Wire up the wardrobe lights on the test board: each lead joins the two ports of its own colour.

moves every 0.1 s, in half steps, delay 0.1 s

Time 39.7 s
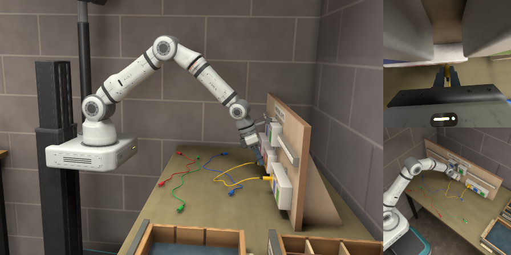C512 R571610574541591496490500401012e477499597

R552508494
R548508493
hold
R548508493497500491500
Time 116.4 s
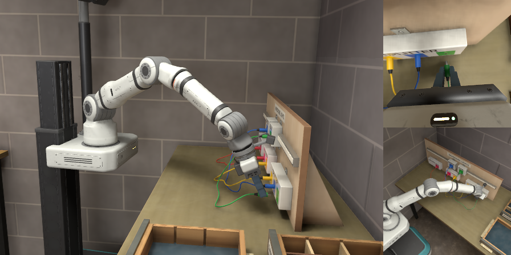C512 R556610496543590495489500401012e468519557

R517500497
R522502495
R521502497
R517500499
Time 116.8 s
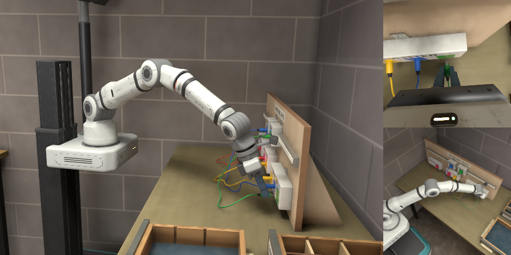C512 R559610495543590495489500401012e470522557

R514498500
R511500498
R513500499
R513500499
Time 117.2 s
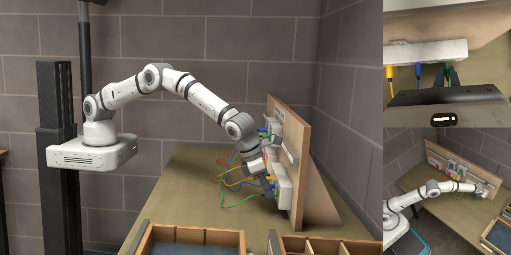C512 R561610495542590495489500401012e471525557

hold
hold
R521500497
R531498497499498494500
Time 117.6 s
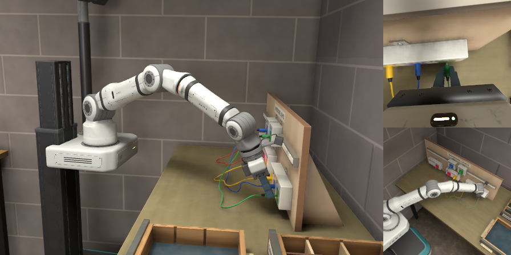C512 R561610495542591496489500401012e471526556

R537500495498500492500
R542500494498500489500
R544500495
hold
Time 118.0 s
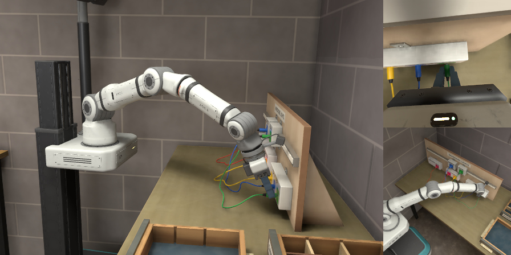C512 R562610495542591497490501400012e472529556

hold
R524500497497500491500
R514500497497500493500
R506500499498500496500
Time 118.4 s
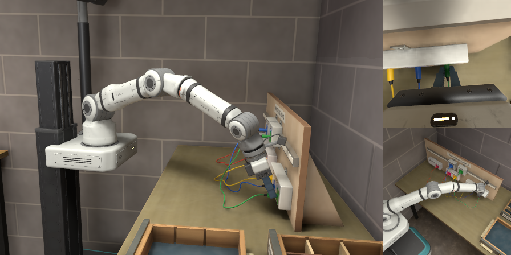C512 R563610495542591497490501400012e473529556

R497498501
hold
hold
R497498501
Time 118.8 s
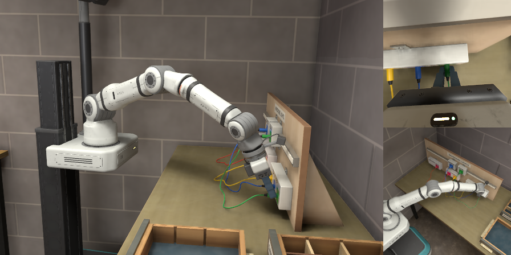C512 R563610495543590496490500400012e472527556

R497498501500500500500
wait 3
R497498501500500500514
R498498499
hold
hold
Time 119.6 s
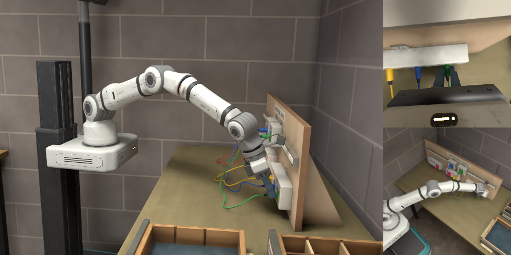C512 R563610495543590495490500400017e472527556

R500500500
hold
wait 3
R489478502500500500503
R478454505500500500506
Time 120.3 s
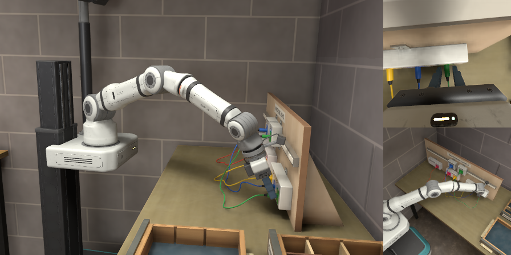C512 R563609495543590496490500400026e472527556

R462430506
R451426509501500503505
R447436511
R445446511501500503506
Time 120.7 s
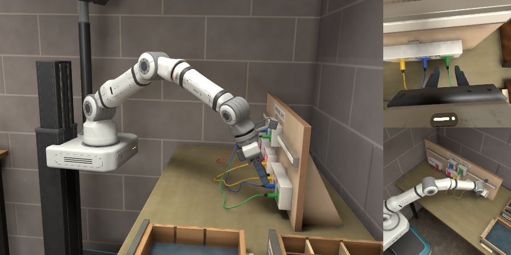C512 R555596496542591495490500401037e467515559

R444448509
R443440506502500501505
R449438505500500500500
R456440502
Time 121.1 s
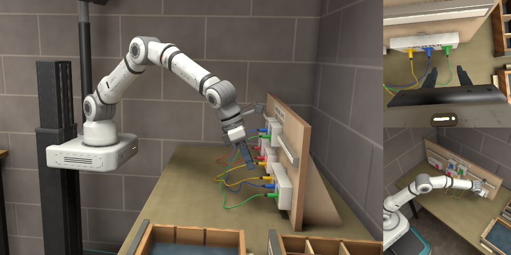C512 R544585498542591496490500401048e459502562

R468446501499500497500
R478452500
R490472501
hold
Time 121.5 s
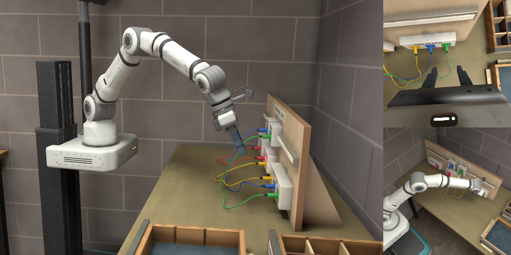C512 R538575498543590495490500401048e452494565

hold
R500500500
hold
hold
R500498500
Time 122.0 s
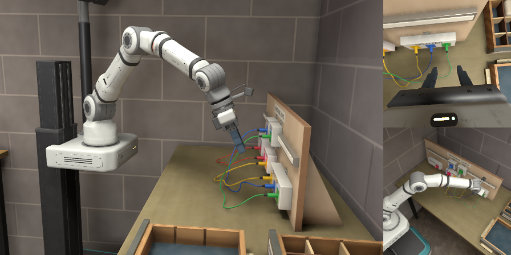C512 R538575498543590495490500401048e452494565

hold
hold
hold
hold
hold
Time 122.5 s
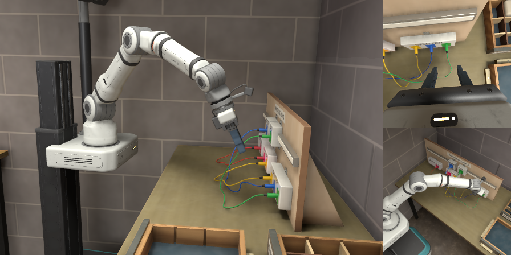C512 R538574498543590495490500401048e452494565

hold
hold
hold
hold
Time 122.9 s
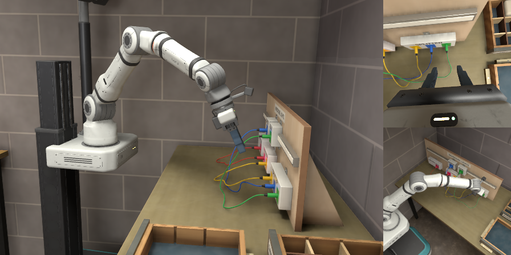C512 R538574498543590495490500401048e452494565

hold
hold
hold
hold
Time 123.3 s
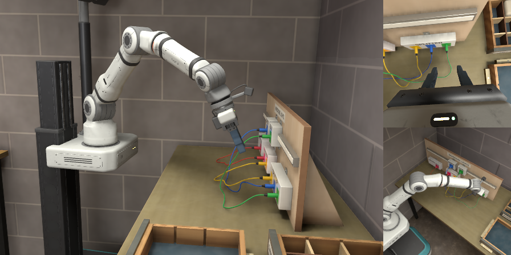C512 R538574498543590495490500401048e452494565

done
